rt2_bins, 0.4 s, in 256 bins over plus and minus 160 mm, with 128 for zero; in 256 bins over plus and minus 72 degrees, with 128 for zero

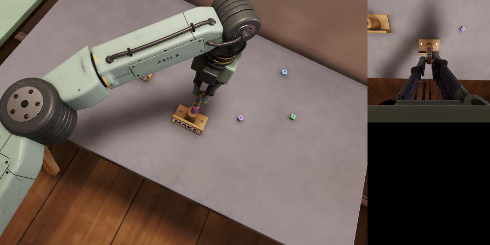R 705 -440 165, 0 0 -100, -37 -93 0, 14. Camera 310 -287 818, 42 -15 -89, 2 -98 17

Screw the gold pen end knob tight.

0 127 128 139 128 128 129 178
